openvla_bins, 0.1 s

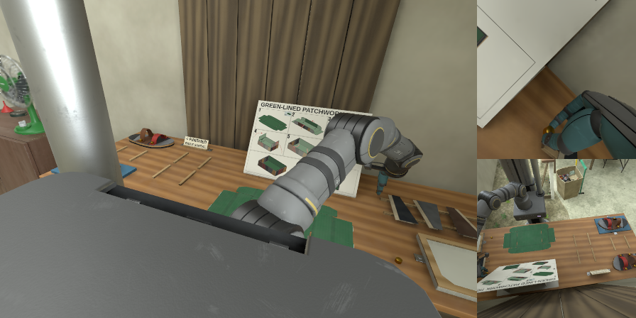R 490 109 826, -3 89 45, 47 -38 80, 2, tips 13 29 105, 13 51 105, 6 37 55. Base. Camera 486, 3 -89 -45

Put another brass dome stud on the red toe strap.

121 124 116 128 125 126 0 128 128 128 128 128 128 128 129 127 128 128 128
